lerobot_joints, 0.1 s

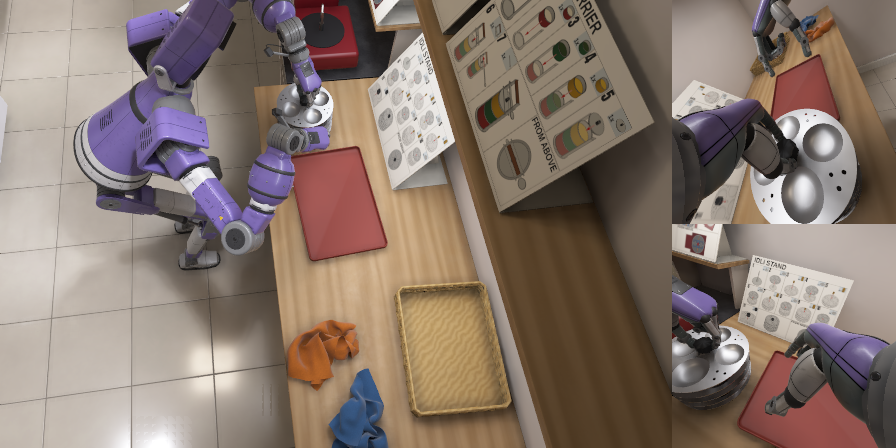R joints 88 63 -20 127 82 -88 57, 471 -196 193, -2 40 -91, 100 5 0, 52, tips 14 1 125, 15 92 126, 6 44 74, -10 40 66. L joints 138 37 -88 109 99 -59 6, 490 -12 154, 1 0 -100, -38 92 0, 15, tips 16 -26 124, 15 -67 125, 7 -43 65, -10 -41 57. Torso joints 289. Base. Camera 245 -1101 1551, 16 41 -90, 97 -22 7
{"right_j1.pos": 87.7, "right_j2.pos": 63.3, "right_j3.pos": -20.2, "right_j4.pos": 127.3, "right_j5.pos": 81.6, "right_j6.pos": -87.7, "right_j7.pos": 56.5, "right_grip.pos": 54, "right_thumb_x.pos": 14.4, "right_thumb_y.pos": 1.0, "right_thumb_z.pos": 124.5, "right_index_x.pos": 15.0, "right_index_y.pos": 92.3, "right_index_z.pos": 125.5, "right_middle_x.pos": 6.0, "right_middle_y.pos": 43.6, "right_middle_z.pos": 74.2, "right_ring_x.pos": -10.0, "right_ring_y.pos": 40.4, "right_ring_z.pos": 65.7, "left_j1.pos": 137.9, "left_j2.pos": 36.6, "left_j3.pos": -88.5, "left_j4.pos": 108.7, "left_j5.pos": 98.6, "left_j6.pos": -58.6, "left_j7.pos": 6.3, "left_grip.pos": 15, "left_thumb_x.pos": 15.8, "left_thumb_y.pos": -25.6, "left_thumb_z.pos": 123.7, "left_index_x.pos": 14.7, "left_index_y.pos": -66.9, "left_index_z.pos": 125.1, "left_middle_x.pos": 6.6, "left_middle_y.pos": -43.3, "left_middle_z.pos": 65.3, "left_ring_x.pos": -9.8, "left_ring_y.pos": -41.0, "left_ring_z.pos": 57.4, "t1.pos": 288.6, "forward.pos": 0.0, "left.pos": 0.0, "turn_left.pos": 0.0}

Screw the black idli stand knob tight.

{"right_j1.pos": 88.3, "right_j2.pos": 63.2, "right_j3.pos": -20.2, "right_j4.pos": 127.2, "right_j5.pos": 81.9, "right_j6.pos": -88.1, "right_j7.pos": 56.6, "right_grip.pos": 54, "right_thumb_x.pos": 14.7, "right_thumb_y.pos": 1.7, "right_thumb_z.pos": 124.8, "right_index_x.pos": 14.8, "right_index_y.pos": 92.2, "right_index_z.pos": 125.4, "right_middle_x.pos": 6.0, "right_middle_y.pos": 43.7, "right_middle_z.pos": 74.1, "right_ring_x.pos": -10.0, "right_ring_y.pos": 40.4, "right_ring_z.pos": 65.8, "left_j1.pos": 131.3, "left_j2.pos": 32.8, "left_j3.pos": -81.1, "left_j4.pos": 97.6, "left_j5.pos": 113.2, "left_j6.pos": -67.9, "left_j7.pos": -27.4, "left_grip.pos": 0, "left_thumb_x.pos": 16.7, "left_thumb_y.pos": -45.2, "left_thumb_z.pos": 118.0, "left_index_x.pos": 18.3, "left_index_y.pos": -45.8, "left_index_z.pos": 118.1, "left_middle_x.pos": 6.6, "left_middle_y.pos": -43.3, "left_middle_z.pos": 63.7, "left_ring_x.pos": -9.8, "left_ring_y.pos": -41.0, "left_ring_z.pos": 57.2, "t1.pos": 286.3, "forward.pos": 0.0, "left.pos": 0.1, "turn_left.pos": 0.0}
